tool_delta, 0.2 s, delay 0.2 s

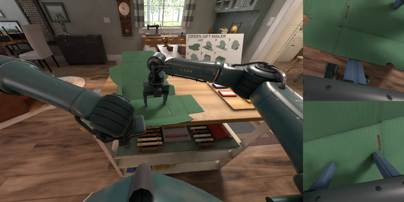R 19 339 390, -1 100 4, 99 0 16, 85. L -79 326 207, -5 91 40, 98 -3 18, 0. Base. Camera 1204, 0 64 77, 100 0 0

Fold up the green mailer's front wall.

R499501512499500499501 L559492483483507492501 B500500500
